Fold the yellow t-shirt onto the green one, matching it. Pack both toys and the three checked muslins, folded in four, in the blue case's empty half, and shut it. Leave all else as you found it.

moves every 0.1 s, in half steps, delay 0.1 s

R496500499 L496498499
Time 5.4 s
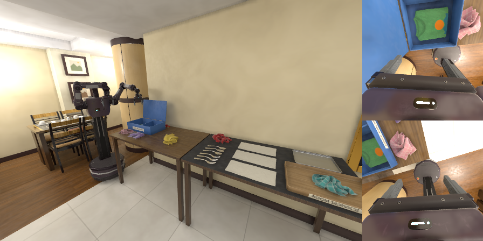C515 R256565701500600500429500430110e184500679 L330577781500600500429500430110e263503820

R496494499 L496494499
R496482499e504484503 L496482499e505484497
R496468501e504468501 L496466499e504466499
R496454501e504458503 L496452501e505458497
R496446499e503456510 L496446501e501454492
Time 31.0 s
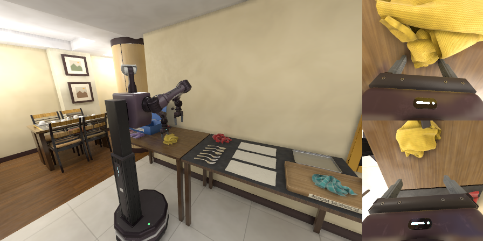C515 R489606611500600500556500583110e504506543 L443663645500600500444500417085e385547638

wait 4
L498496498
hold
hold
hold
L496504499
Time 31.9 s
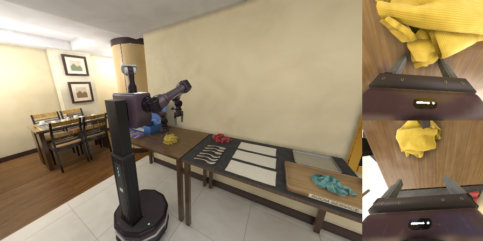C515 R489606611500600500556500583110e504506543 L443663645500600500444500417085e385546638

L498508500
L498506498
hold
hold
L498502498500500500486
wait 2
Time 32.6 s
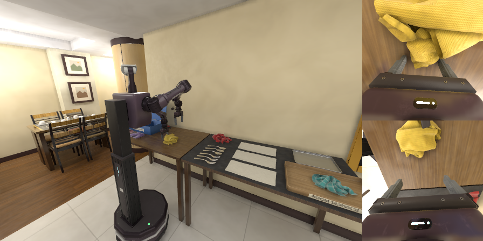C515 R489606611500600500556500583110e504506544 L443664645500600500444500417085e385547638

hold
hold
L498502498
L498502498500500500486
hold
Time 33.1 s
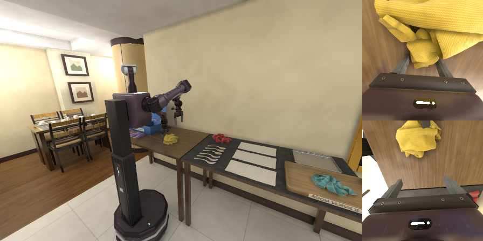C515 R489606611500600500556500583110e504506544 L443664645500600500444500417057e385547638

L496500497
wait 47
L498500498500500500490
L498500498500500500490
L498500498500500500490
hold
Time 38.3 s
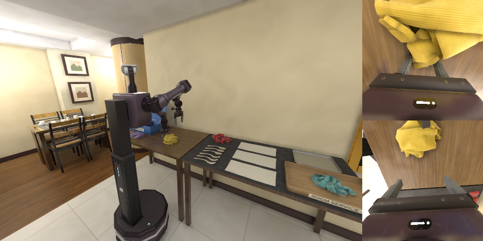C515 R489606611500600500556500583110e504506544 L443664645500600500444500417057e385547638

hold
L496500497500500500493
hold
hold
L498500498500500500504
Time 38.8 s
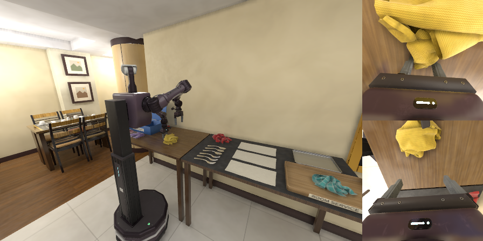C515 R489606611500600500556500583110e504506544 L443664645500600500444500417040e385547638

hold
L498500498500500500490
L498498498500500500490
L498498500500500500490
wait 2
L498498498500500500496
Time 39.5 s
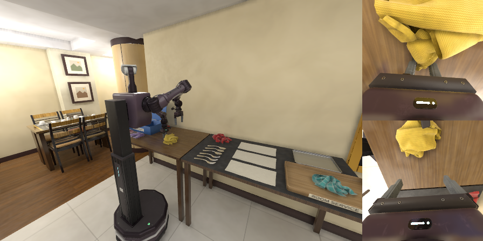C515 R489606611500600500556500583110e504506544 L443664645500600500444500417031e385547638

hold
hold
hold
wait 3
L498498498500500500490
L498498498500500500490
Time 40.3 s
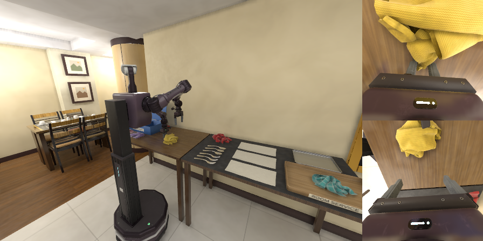C515 R489606611500600500556500583110e504506543 L443664645500600500444500417020e385547638

L498498500500500500495
hold
hold
L498498498500498500494
L498498498500498500494
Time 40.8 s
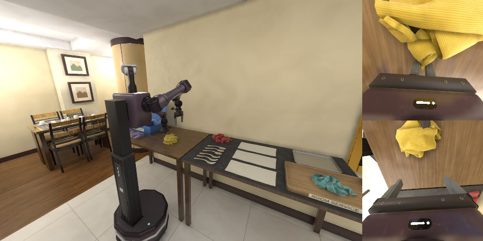C515 R489606611500600500556500583110e504506543 L443663645500600500444500417007e385547638

hold
hold
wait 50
L501466496
L503432494
L505420497
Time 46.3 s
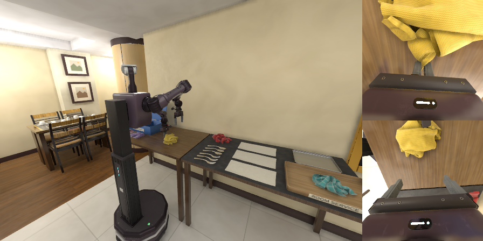C515 R489606611500600500556500583110e504506543 L444656645500600500445500417006e383543639

L503422494
L503424494e494452503
L503424494
L503424494
L503424492
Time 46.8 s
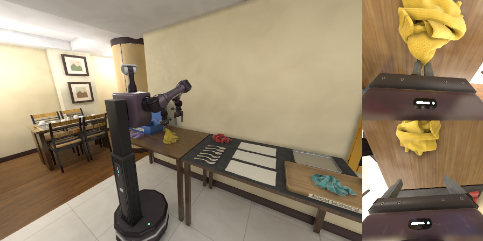C515 R489606611500600500556500583110e504506544 L445635644500600500445500417006e379530640

L503424494
R498496498502500502500 L503422494
R501490496507500509500 L503418494497500495500e482458496
R503482494514500518500 L503414496493502491500e470458498
R503476492515500522500 L501412496493500489500e466466499
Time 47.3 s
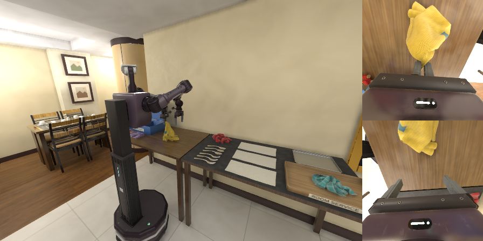C515 R489604611493600505556500583110e507507538 L446613643503600497445500417006e373518640

R505476495515500524500 L503412494493500489500e466468497
R503478494515500524500 L501414496491500489500e470470496
R505476497515500522500 L502412498491500489500
R505476497515500522500 L502412498491500489500e475462489
R503478494515500524500 L501412496493500489500e476456485
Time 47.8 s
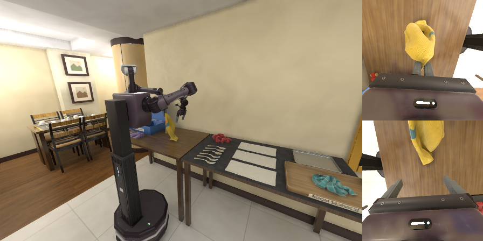C515 R491598610471594520556500583110e515512522 L447588642515598490445500417006e363508639

R503476492517500524500 L501410496493500489500e478464485
R503474494517500524500 L501412496491500489500e482470485
R503474494515500524500 L501412496491500489500e485462480
R505474495515500522500 L500412498493500489500e487462480
R505476495515500522500 L500410498491500489500e490472483
